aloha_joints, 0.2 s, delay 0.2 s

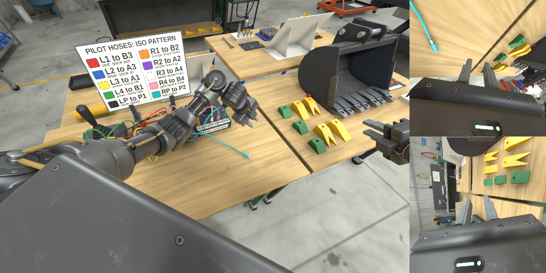R joints 79 65 -88 116 -20 -28 -21, 635 -302 306, 83 35 -44, -20 -56 -81, 27. L joints 49 4 -20 70 -83 -52 -5, 654 40 152, 35 -45 -82, 83 -26 49, 26. Torso joints 807. Base. Head 25 53. Camera 118 31 694, 54 26 -80, 42 -91 0
[0.861, 0.065, -0.353, 1.226, -1.452, -0.909, -0.083, 0.24, 1.374, 1.141, -1.536, 2.029, -0.350, -0.494, -0.363, 0.25, 0.807, 0.000, 0.000, 0.000, 0.438, 0.926]

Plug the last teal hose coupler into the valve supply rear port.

[0.952, 0.195, -0.623, 1.105, -1.480, -0.279, 0.267, 0.24, 1.373, 1.141, -1.536, 2.029, -0.350, -0.494, -0.363, 0.25, 0.807, 0.000, 0.000, 0.000, 0.437, 0.926]
